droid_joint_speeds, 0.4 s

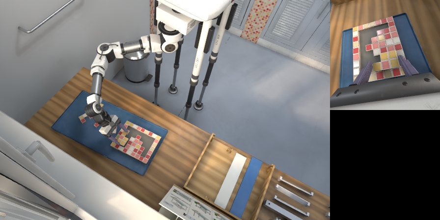R joints 47 84 -92 86 -59 70 -68, 786 100 56, -11 63 -77, 99 16 -1, 73. Torso joints 566. Base. Camera 1126 572 1263, -44 -28 -85, -60 80 5

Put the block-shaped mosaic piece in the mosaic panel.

[-0.02, 0.01, -0.01, -0.01, -0.01, 0.01, -0.01, 0.39, 0.000, 0.000, 0.000, 0.000]
